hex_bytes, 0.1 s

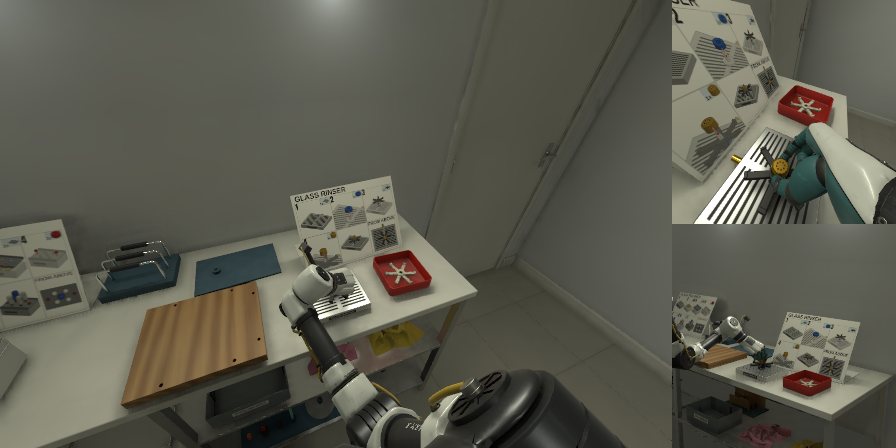R -6 629 536, -20 89 42, 90 0 44, 11, tips 15 29 124, 15 64 126, 7 45 62, -10 43 56, -22 42 51. Base. Head -36 36. Camera 705, 0 59 81, 100 0 0

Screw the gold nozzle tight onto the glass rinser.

7FE7F58006E280F9F6FFF800800800800800800800800800800800800800800800800800800800800
